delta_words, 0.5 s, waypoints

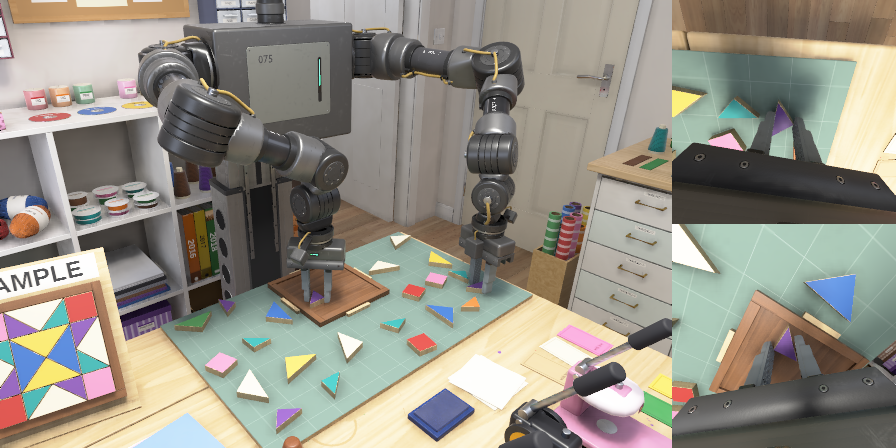R -39 569 881, 0 100 0, -99 0 10, 30. L 309 575 935, 0 100 0, 49 0 -87, 26. Base. Camera 604, 0 42 91, 100 0 0

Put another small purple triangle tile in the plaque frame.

R left 2 up 21 near 16 tipaway 0 open 19 L left 27 up 35 away 5 cw 11 close 6 B499500500
